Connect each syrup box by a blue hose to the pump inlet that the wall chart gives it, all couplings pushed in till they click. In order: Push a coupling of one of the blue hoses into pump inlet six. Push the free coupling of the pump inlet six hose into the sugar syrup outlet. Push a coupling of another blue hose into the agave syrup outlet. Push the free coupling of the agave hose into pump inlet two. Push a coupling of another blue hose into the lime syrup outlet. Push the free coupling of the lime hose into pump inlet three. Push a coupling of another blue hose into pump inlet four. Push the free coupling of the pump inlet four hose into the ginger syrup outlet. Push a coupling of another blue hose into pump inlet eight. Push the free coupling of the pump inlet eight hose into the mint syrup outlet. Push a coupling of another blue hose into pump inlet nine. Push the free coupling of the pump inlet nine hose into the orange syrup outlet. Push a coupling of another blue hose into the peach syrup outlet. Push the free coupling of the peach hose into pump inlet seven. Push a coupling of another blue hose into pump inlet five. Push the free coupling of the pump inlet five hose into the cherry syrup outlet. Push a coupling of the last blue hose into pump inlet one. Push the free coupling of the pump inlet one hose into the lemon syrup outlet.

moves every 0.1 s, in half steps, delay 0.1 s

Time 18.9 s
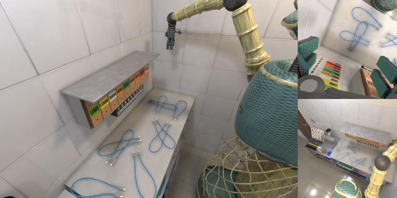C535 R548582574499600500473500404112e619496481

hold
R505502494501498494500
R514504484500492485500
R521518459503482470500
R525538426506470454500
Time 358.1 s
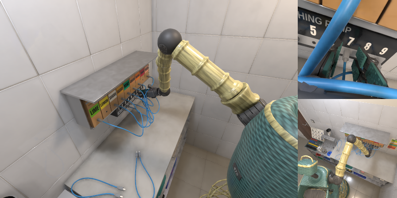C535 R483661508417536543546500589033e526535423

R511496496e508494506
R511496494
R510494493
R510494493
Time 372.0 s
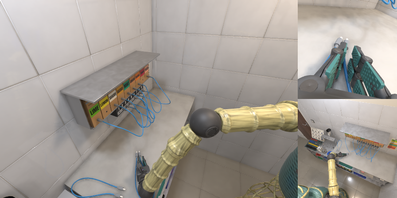C535 R484717383484537591598500518028e554594348

hold
hold
R500500500
hold
hold
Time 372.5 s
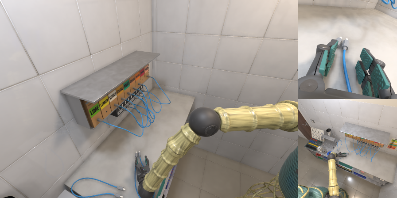C535 R484717384484537591598500518050e554594349

R494500517500500500476
R487500534
R486500540
R489500539498500499500
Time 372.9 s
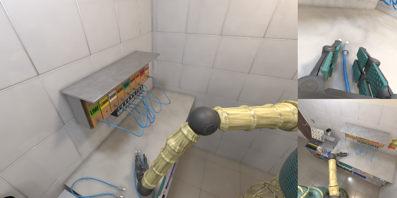C535 R482717389483537591598500518027e554594352

R489500539
R488500536e496506529
R493500521e497504521
R498500508e499500506
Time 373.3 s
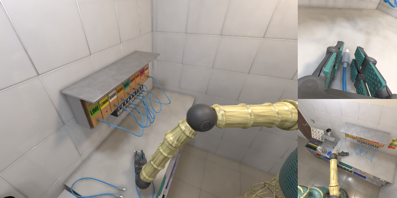C535 R480717396484538591598500518026e553595357

hold
hold
hold
R500500500500500500474
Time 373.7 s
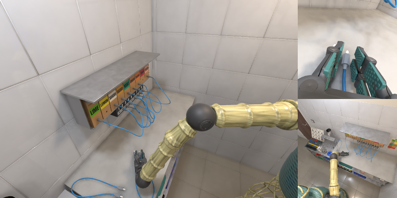C535 R480717396484538591598500518026e553595357

hold
hold
hold
hold
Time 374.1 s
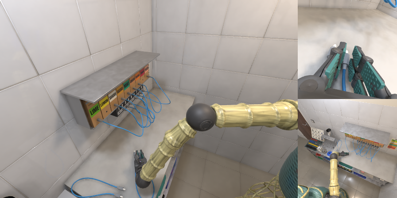C535 R480717396484538591598500518016e553595357

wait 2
R503498499
R513488495
R526472492500496500500
R547444484500490500500
R565418477500486500500e525380479
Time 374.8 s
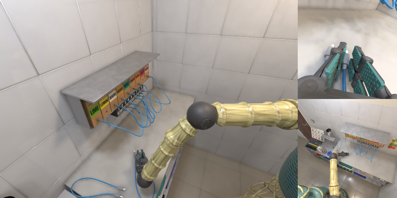C535 R484713395481538591598500520016e555585354

R573396476499480497500e537358482
R571384480497474497500e544350518
R567376484495470496500e555346534
R565374488495468496500e569346523
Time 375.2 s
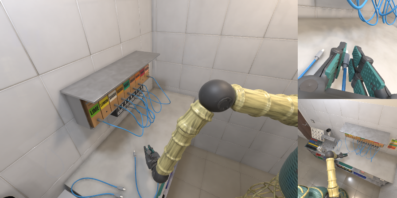C535 R499691390466540585593499538016e564553355

R563372496495466496500e582348518
R564370505495466496500e593352527
R565374521495468496500e603362545
R565382541496468498500e608374563
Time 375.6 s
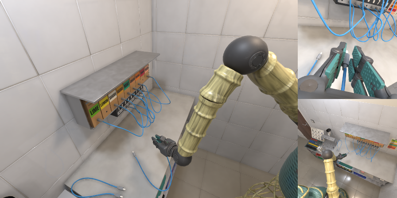C535 R513663390446544572580499560016e584521361

R566394563497472501500e606392580
R564406582501476503500e606410595
R561424598502480505500e595436610
R554442613504482506500e585456621
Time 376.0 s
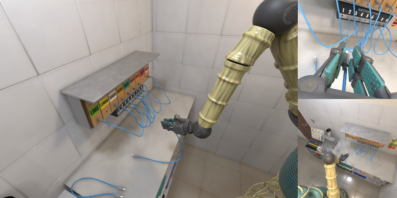C535 R527642404432544559566500575016e607501382

R541462627506484507500
R530480626506488507500
R515494586503492503500
R505500542502496501500
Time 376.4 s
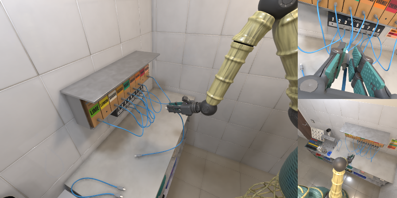C535 R535635431424539552557501582016e620499407

R499498522
R498498519502500501500
R501502522501498503500e512510536
R501504527e524516564
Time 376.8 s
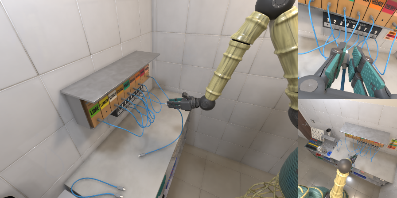C535 R535635436423538551556500583016e621501412

R499502526500498500500e542526601
R500500524500496500500e559538626
R501500522e568554639
R501502522501498503500e572568641
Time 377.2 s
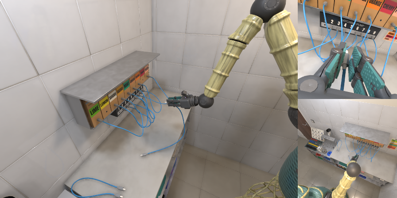C535 R536635442422538550554500584016e633508437

R496504522502496501500e572580635
R494506522e571590627
R494504522499496502500e573600619
R495504520e573610610
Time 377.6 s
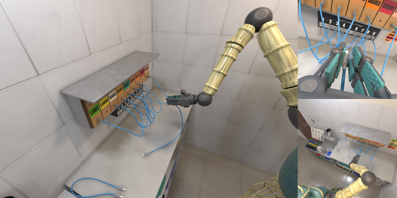C535 R535637447421537549553500585016e648527465

R495504520e570618601
R493506521502496501500e567626593
R490506522e564632582
R490506522e558638571
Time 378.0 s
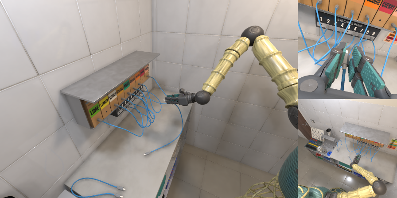C535 R533638452420537548551500586016e662554484

R488508521499496502500e555644558
R485508524e552650550
R483508527500496500500e545636536
R486510526502496501500e534606522
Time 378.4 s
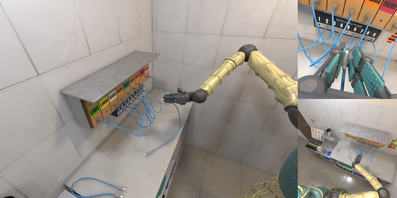C535 R530640457419537546550500587016e672583495

R486508522501496503500e523578513
R485506519499496502500e516558508
R482508520500496500500e509542504
R482510520e503532503
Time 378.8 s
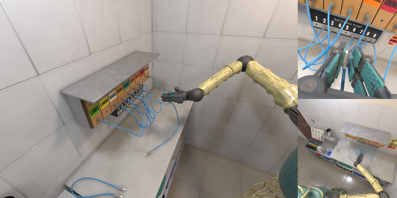C535 R527642463418537544548500588016e676597497

R480510519500496500500e499524502
R477512520e499516502
R477510520e493514501
R475508517500498500500e490514502
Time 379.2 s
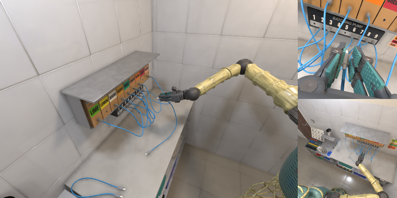C535 R522644468417537542546500589016e675601497

R475512517e488514501
R475512517500498500500
R475510517500498500500
R474510514
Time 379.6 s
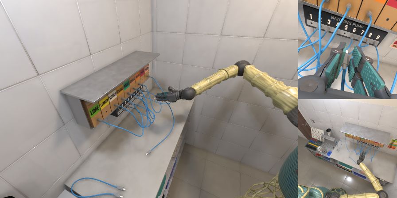C535 R517647473417537541544500590016e672602497

R472512513
R469514514
R467514515
R464516516
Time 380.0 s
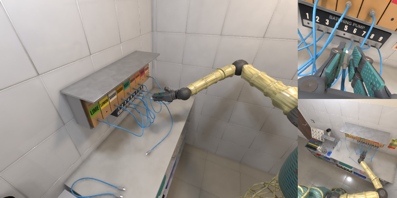C535 R510650477417537541544500590016e666600496

R462516516
R458518514
R454518514
R446522517
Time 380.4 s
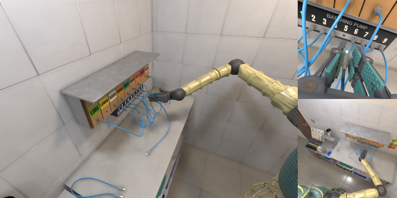C535 R501654480417537541544500590016e657599494

R436526519
R430530518
R423532515
R425528514
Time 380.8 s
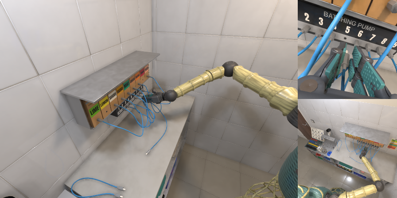C535 R487660485417538541544500590016e643604491

R446520508
R470510504
R489500499e515626496
R498496499e538696489
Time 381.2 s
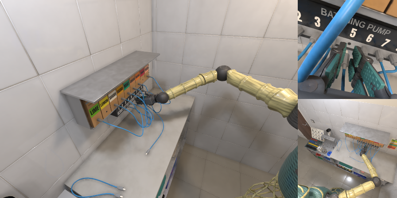C535 R476664487417537541544500590016e637611489

hold
hold
hold
hold
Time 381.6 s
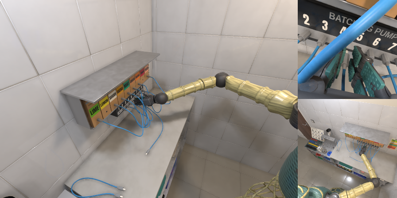C535 R474664484416538540543500590016e639628488

hold
hold
hold
hold
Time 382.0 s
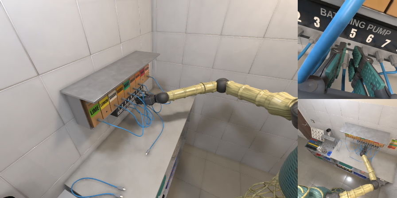C535 R476664487417537541544500590016e642633487

hold
R499496497
R499496497
hold
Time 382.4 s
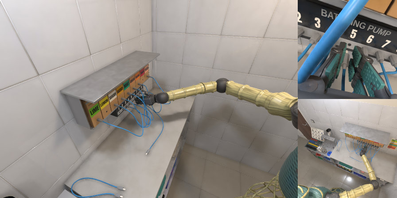C535 R476664487417537541544500590016e641633487

hold
hold
R499498497e499490502
Re497484503
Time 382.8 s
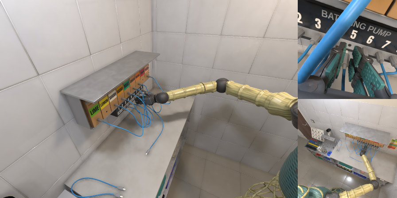C535 R476664487417537541544500590016e641632487

hold
hold
hold
hold
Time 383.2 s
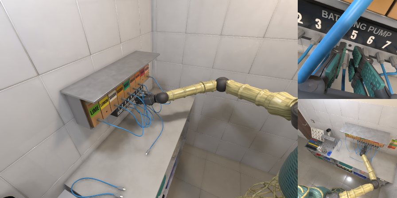C535 R476664487417537541544500590016e641631488

hold
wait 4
Re502516496
Re505534494
Re503536493
